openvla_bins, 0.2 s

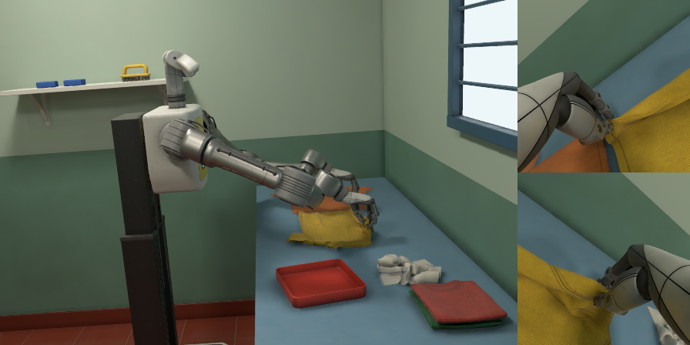R 400 186 1854, 32 92 21, 95 -31 -6, 0, tips 17 43 135, 27 56 136, 7 57 136, -12 52 132. L 393 108 2175, 31 93 20, -95 30 10, 0, tips 18 -45 133, 25 -60 136, 6 -60 135, -11 -55 131. Base. Camera 1482, -7 -97 -22

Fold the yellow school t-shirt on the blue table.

121 130 128 128 131 116 0 128 128 128 128 128 128 128 128 128 128 128 128 118 131 129 128 128 114 1 128 128 128 128 128 128 128 128 128 128 128 128 128 128 128
